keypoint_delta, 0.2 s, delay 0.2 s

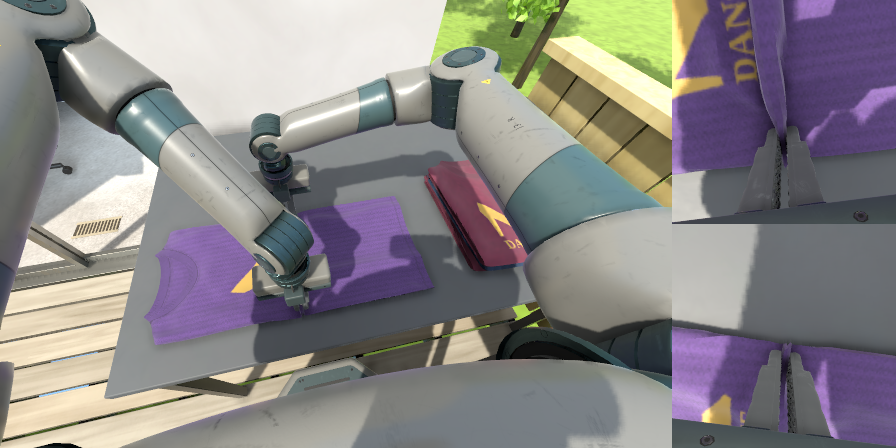R -124 580 420, 0 100 0, 98 0 19, 8. L -77 580 192, 0 100 0, 98 0 21, 7. Base. Head -12 55. Camera 1397, 0 82 57, 100 0 0

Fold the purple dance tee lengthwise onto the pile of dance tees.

R501498500504499501495499499 L500497500497501499506501501 B500500500 E499500
